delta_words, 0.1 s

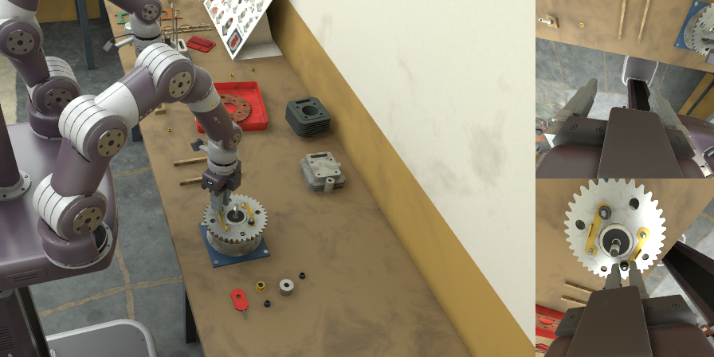R -26 1083 1033, -1 100 0, -55 -1 -84, 18. L -214 888 1225, 0 100 1, 32 1 -95, 94. Base. Camera 1199, 6 69 72, 100 -9 0

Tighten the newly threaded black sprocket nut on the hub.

R right 0 ccw 28 L right 0 B500500500
